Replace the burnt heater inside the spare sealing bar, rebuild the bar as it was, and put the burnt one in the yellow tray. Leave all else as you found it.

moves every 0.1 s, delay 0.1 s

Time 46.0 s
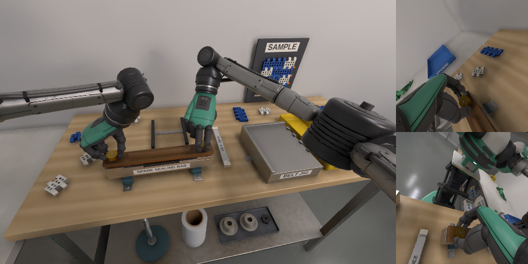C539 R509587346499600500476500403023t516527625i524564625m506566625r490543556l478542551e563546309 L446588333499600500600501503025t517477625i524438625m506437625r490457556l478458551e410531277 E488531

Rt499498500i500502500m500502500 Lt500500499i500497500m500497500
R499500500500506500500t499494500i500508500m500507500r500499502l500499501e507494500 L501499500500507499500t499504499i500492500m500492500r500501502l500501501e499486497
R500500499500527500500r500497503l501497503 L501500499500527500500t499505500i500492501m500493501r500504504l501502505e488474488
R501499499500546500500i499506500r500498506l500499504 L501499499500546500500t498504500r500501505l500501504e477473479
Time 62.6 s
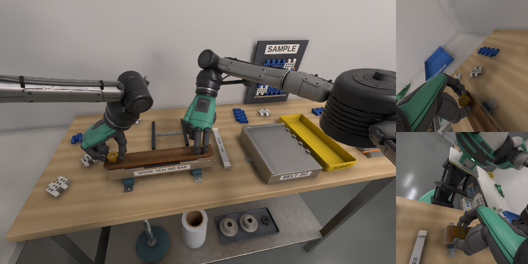C539 R508588347500600500471500404027t516525624i524567625m506568626r490543556l478542551e566534309 L447589333500600500600500497028t516475624i524434625m507431626r490457556l478458551e412518275 E488531

R501498498500557500500t499498500r500499505l501498505 L501498498500556500500t500503500i500497500r500502506l500501504e462496468
R500499498500558500500r500499503l500500503 L500499499500556500500r500501504l500500502
R500498499500557501500m500500499l500500503 L499499499501556500500t500499500m499500500r500500504l500500502e463502461
R500500499500553501500t500501500r500500502l500500502 L499500499501553500500r500500503
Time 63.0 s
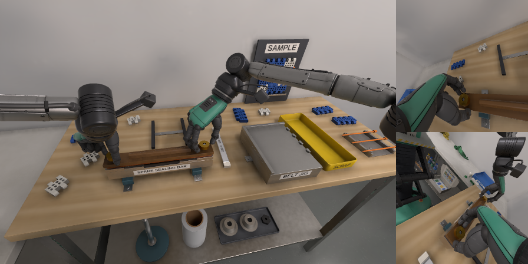C539 R509588347501600501408501460039t515519624i523573625m506574626r490541562l478540556e588532302 L447589333500600499562500422039t515480624i524427625m507426626r490459562l478460555e397516263 E488531

R500499499500550501500r500500502e526478480 L500499499500549500500l500500502
R500499499500545501500r500500502 L499499500500545499500
R500499499500541501500r500500502l501500501 L498499501500541499500r500500502l500500502
R499501499500539500500r500500502e501476493 L498500501500538499500l501501502
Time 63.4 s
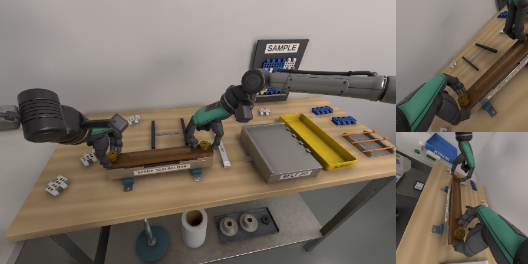C539 R509587346500600500405500531038t515520624i523573625m506573625r490540564l478540558e600524294 L447589332499600499494499400038t515480624i524427625m506426626r490459565l478460557e386519250 E488531

R500500500500538499500r500500502 L499500501500537499500
R500500500500538499500l500499501e489478501 L499499501501537500500
R500500500500539500500 L499499502501538500500e498523504
R500499501500543500500 L499500501500543500500e501532511
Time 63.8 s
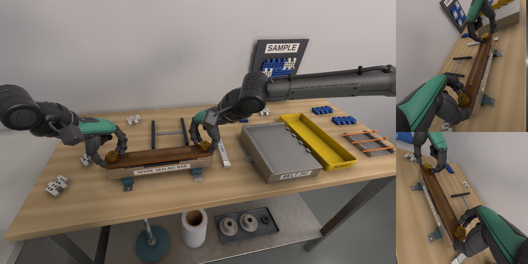C539 R509587346501600500435501576038t515520624i523573625m506574625r490540566l479540559e598515292 L446589332500600500443499418038t515480624i524427625m506426626r490459566l479461559e383523247 E488531

R500499502500548499500 L499501500500548500500
R499499502500553499500 L499500500500552500500
R500500501500555499500e453492519 L500500501500555500500
R500500501500556499500 L501500501500556500500
